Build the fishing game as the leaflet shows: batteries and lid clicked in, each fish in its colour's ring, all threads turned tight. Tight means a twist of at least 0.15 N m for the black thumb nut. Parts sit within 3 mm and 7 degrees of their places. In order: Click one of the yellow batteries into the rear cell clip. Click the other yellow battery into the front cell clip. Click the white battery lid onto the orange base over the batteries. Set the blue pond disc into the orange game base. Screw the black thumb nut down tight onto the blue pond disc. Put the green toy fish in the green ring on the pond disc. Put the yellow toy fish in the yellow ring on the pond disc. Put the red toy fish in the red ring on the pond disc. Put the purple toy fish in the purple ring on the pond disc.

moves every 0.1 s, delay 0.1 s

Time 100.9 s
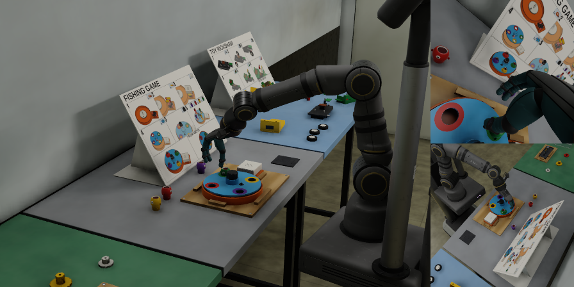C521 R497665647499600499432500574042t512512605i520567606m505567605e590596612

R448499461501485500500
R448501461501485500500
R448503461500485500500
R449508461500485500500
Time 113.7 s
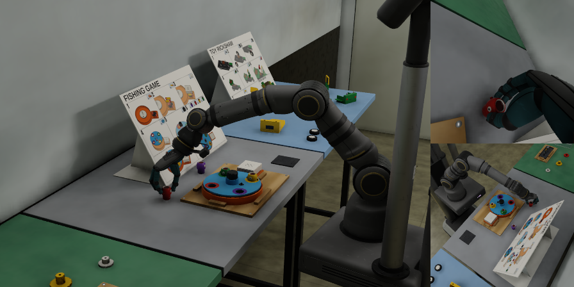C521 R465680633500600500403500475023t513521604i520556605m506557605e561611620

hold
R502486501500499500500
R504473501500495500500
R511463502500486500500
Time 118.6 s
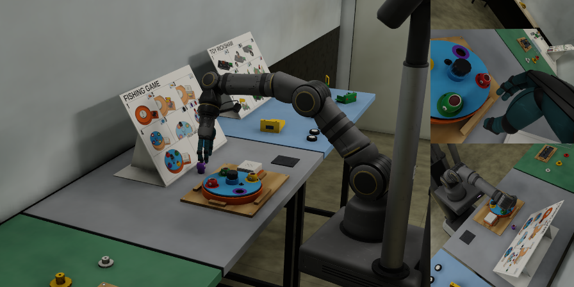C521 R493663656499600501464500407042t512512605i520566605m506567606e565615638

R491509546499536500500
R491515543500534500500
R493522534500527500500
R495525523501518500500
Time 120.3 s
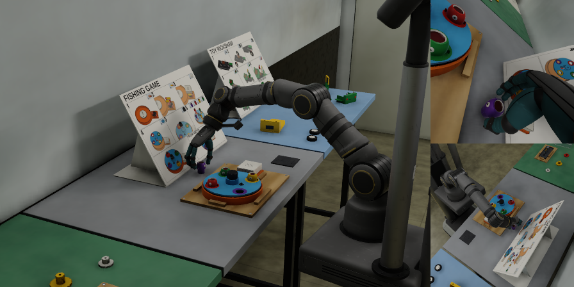C521 R489680678500600500418499443042t512512605i520566605m506567606e566619644

hold
Rt500504500i500497500m500496500
Rt500506500i500495500m500494500
Rt500506500i500495500m500494500
Rt500505500i500495500m500494500
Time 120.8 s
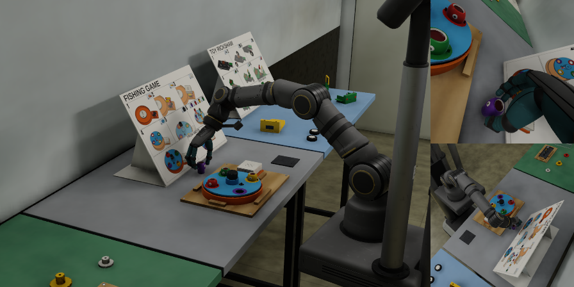C521 R489680678499600500418499443034t513516605i520563605m506562606e566619644

Rt500505500i500495500m500494500
Rt500504500i500495500m500494500
Rt500505500i500495500m500494499
Rt500501500i499499500m500498499
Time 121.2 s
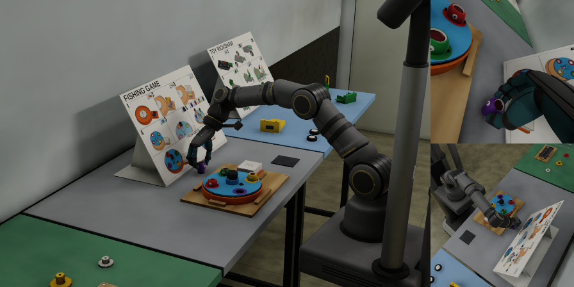C521 R489680678499600500418499443025t513519605i521558606m506556606e566619644

Rt500506498i499498499m500497498
Rt501509498i499498499m500497498
hold
Ri500496499m500496499
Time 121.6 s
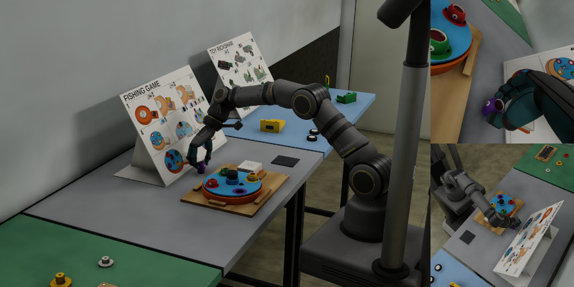C521 R489680678499600500418499443024t513520605i520557605m506556605e566619644

hold
hold
R500484499
R501468497500498500500
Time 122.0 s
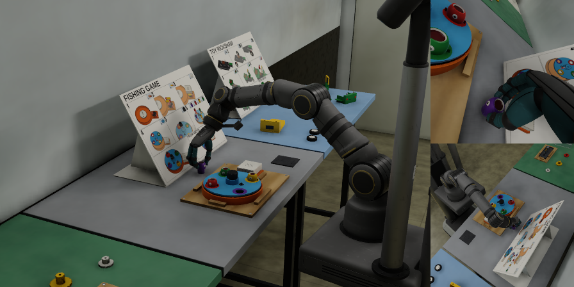C521 R489680678500600500418499443024t513520605i521557605m506556605e566619644

R502452490500492500500
R503447481500485500500
R504456468500475500500
R506470457500467500500
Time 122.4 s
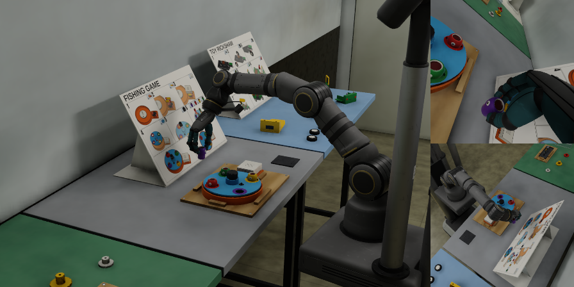C521 R489664674499600500424499435024t513520605i521557605m506556605e566617642

R509485451500462499500
R512494449500460499500
R515498451500460499500e494495484
R519500452499459500500
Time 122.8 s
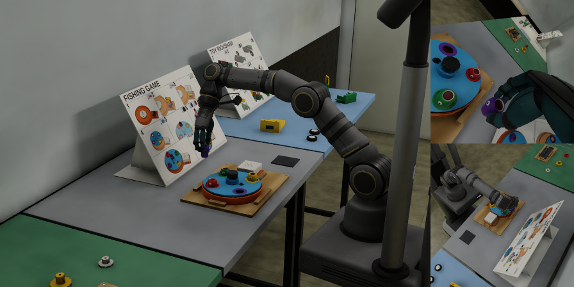C521 R493658655500600501466501406024t513520605i521557605m506556605e564616638

R523500455499459500500
R527500457499459500500
R532500460500459499500
R535502461500460499500
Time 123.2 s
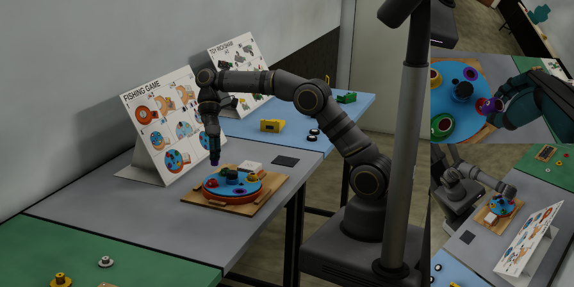C521 R502658640499600500514500401024t513520605i521557605m506556605e566611632

R538507463500460499500
R538515466500462499500
R530525474500470499500
R520531483500480499500
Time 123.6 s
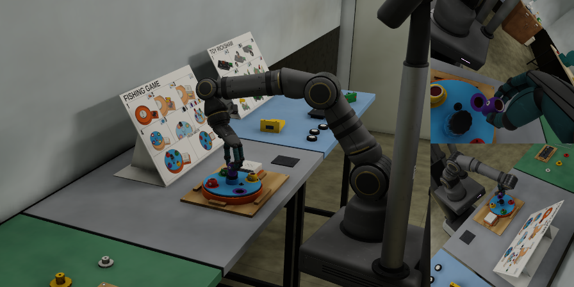C521 R513661629500600500552501415024t513520605i521557605m506556605e570606627

R510524492499490500500
hold
R502503500500499500500
hold
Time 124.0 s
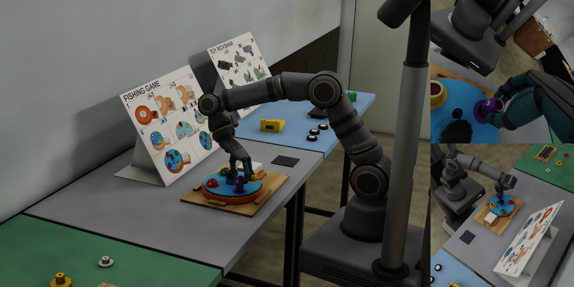C521 R516668625500600500563500422024t513520605i521557605m506556605e571605625

hold
R500503501500498499500
R500506500499496499500
R500510500499496499500
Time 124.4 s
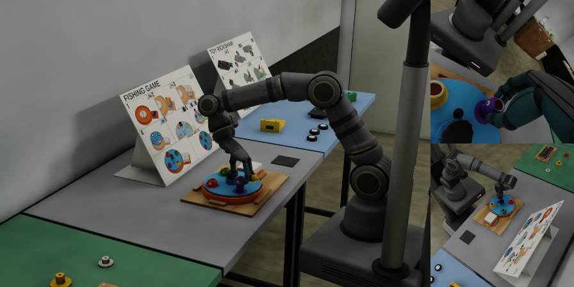C521 R516669625501600500564500423024t513520605i521557605m506556605e571605625

R500512500
R500513500
R500512501
R500508501
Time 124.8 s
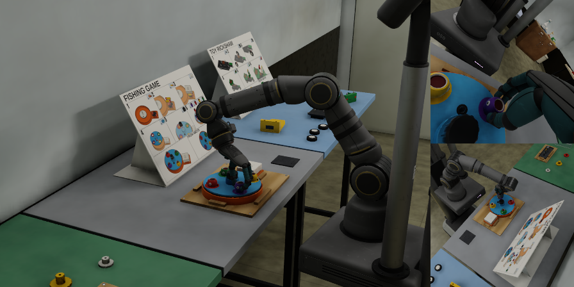C521 R516673625501600500566499425024t513520605i521557605m506556605e569606625

R500504501
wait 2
Rt500504500i500498500m500498500
Rt500501500i500500501m500500501
Rt500499500i500501500m500501500
R501500501t500498500i500502500m500502500
Rt500498499i500502499m500502499
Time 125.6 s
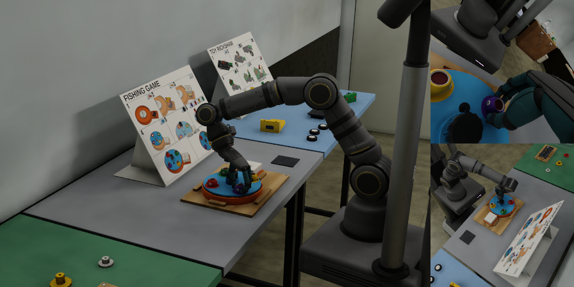C521 R516675625501600500566499425026t513519605i521558606m506557606e569607626

Rt500497500i500503500m500503500
R500499500t500495500i500506500m500508500
Rm500507500
R500495500i499503500
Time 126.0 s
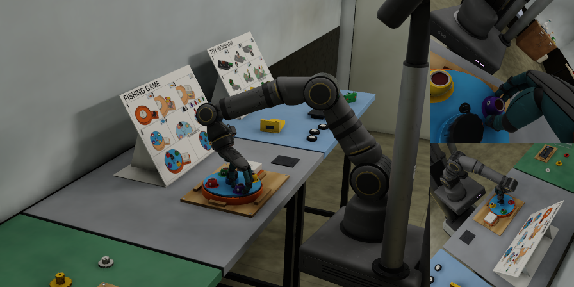C521 R516675625501600500566499425035t513515605i521563605m506563606e569606626

R500483501i499501500
R499468501
R497453501500503500500
R493444501500508500500
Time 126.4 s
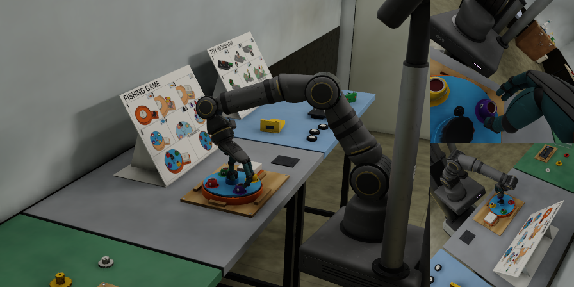C521 R516668625501600500566499425039t513514605i520565605m506566606e570606625

R486441503500516500500
R478446504500524500500
R472457505500531500500
R468470506500536500500
